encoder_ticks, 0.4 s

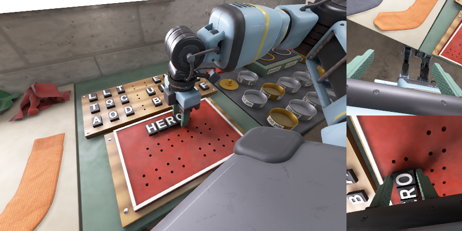R joints 147 56 -107 125 -80 84 -12, 432 -244 843, 0 0 -100, -98 19 0, 45. L joints 169 43 -83 103 -47 115 -108, 378 210 1134, 0 0 -100, 0 -100 0, 110. Torso joints 272. Base. Head -38 48. Camera 216 -48 1171, 53 -41 -74, -61 -79 0
3723,2688,826,3473,1141,3003,1907,45,3973,2542,1099,3221,1514,3358,817,110,272,0,0,2048,1617,2594

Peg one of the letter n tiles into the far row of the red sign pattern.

3732,2689,836,3470,1155,3015,1904,50,3973,2542,1099,3221,1514,3358,817,110,272,0,0,2048,1617,2594
